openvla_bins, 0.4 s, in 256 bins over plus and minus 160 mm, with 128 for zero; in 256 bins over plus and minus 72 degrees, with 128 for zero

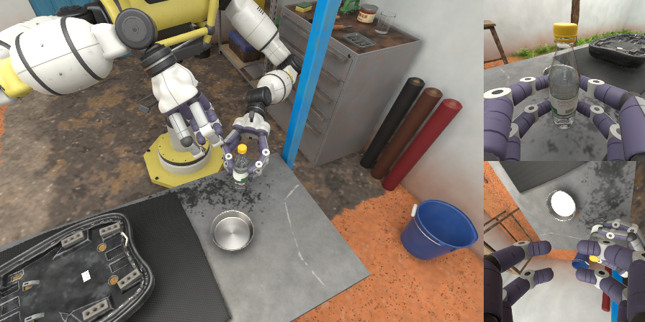R -86 -48 756, 46 76 46, -10 -47 88, 44, tips 29 -35 211, 29 35 211, -29 34 210, -29 -34 211. L -2 31 974, -23 89 -39, -97 -19 12, 49, tips 29 37 234, 29 -38 234, -29 -38 234, -29 38 234. Camera 868, 4 -66 -75

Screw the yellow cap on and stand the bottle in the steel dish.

92 141 105 114 132 113 56 128 128 128 128 128 128 128 128 128 128 128 128 121 158 66 128 126 126 43 128 128 128 128 128 128 128 128 128 128 128 128
